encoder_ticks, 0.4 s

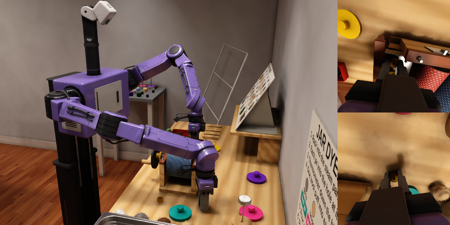R joints 88 14 66 43 -48 -86 21, 656 -172 17, 0 0 -100, 50 -86 0, 23. L joints 124 27 41 102 -44 -67 83, 496 146 91, 0 1 -100, 19 -98 -1, 24. Torso joints 785. Base. Camera 960 -1078 695, -42 85 -32, 90 44 0
3052,2208,2796,2537,1507,1072,2289,23,3460,2356,2520,3211,1546,1287,2990,24,785,0,0,2048

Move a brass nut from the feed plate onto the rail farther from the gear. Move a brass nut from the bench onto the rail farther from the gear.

3105,2233,2810,2581,1550,1012,2362,0,3489,2375,2532,3220,1574,1261,2985,0,785,0,0,2048
